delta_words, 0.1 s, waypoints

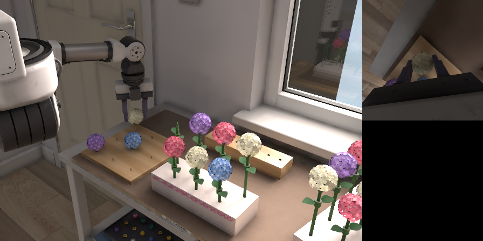R -147 575 1073, -1 100 0, 97 1 23, 49. Base. Camera 1408, 0 48 88, 100 0 0

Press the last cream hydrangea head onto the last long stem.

R right 37 up 50 near 62 tipaway 0 close 5 B500500500
